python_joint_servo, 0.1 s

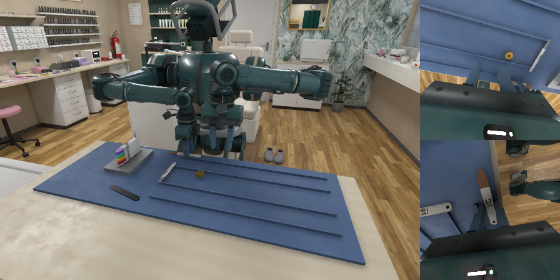R joints 90 14 -93 110 -91 86 5, 344 19 21, 0 1 -100, -100 -1 0, 23. L joints 99 41 -85 100 -81 99 -120, 458 170 128, 0 0 -100, -1 -100 0, 37. Torso joints 350. Base. Camera 1073 310 442, -87 -25 -43, -27 96 0
right.servo_j([1.575, 0.240, -1.627, 1.913, -1.581, 1.508, 0.089])
right.gripper.move(0.023)
left.servo_j([1.726, 0.716, -1.487, 1.750, -1.420, 1.727, -2.098])
left.gripper.move(0.037)
torso.move(0.350)
base.move(0.000, 0.000, 0.000)

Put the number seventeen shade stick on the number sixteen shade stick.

right.gripper.move(0.001)
